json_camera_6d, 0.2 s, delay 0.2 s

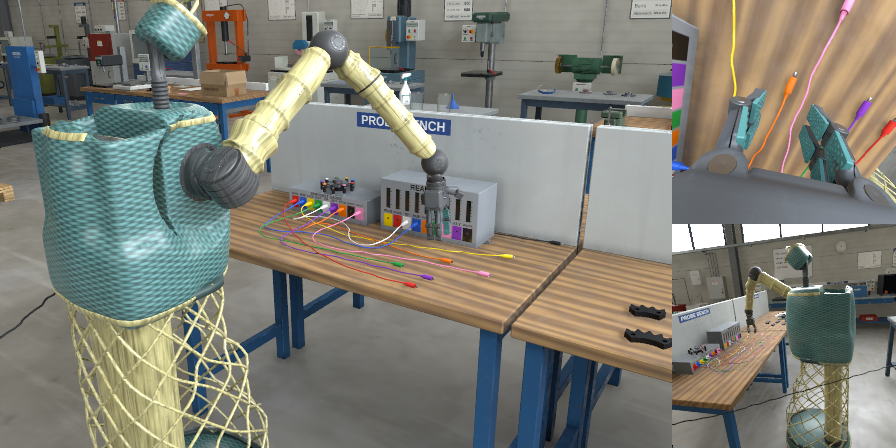R 335 27 2014, 9 96 27, -52 28 -81, 56. Base. Camera 774, -2 -95 -32
{"arm": {"position": [0.335, 0.027, 2.014], "rotation": [0.851, 0.062, -0.521, -0.516, 0.278, -0.810], "gripper": 0.056}, "base": [0.000, 0.000, 0.000]}

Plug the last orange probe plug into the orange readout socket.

{"arm": {"position": [0.339, 0.059, 2.013], "rotation": [0.803, 0.085, -0.590, -0.589, 0.264, -0.764], "gripper": 0.056}, "base": [0.000, 0.000, 0.000]}
